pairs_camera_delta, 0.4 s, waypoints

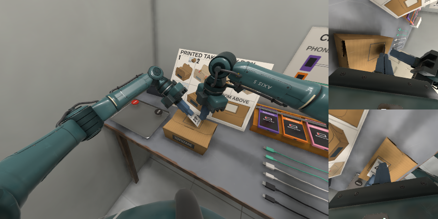R 152 27 509, -6 74 67, 32 65 -69, 0. L 104 15 533, 69 72 3, 50 -44 -75, 0. Base. Head 8 40. Camera 461, 0 -76 -64

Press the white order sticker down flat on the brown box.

R: position x=-12 y=+15 z=+20 rotation rx=+0.1 ry=+0.0 rz=+0.1 grip=+1 | L: position x=-3 y=+9 z=+9 rotation rx=+0.0 ry=+0.0 rz=+0.1 grip=-1 | base forward=+0 left=+0 turn_left=+0.0 | head pan=+0.2 tilt=+0.0
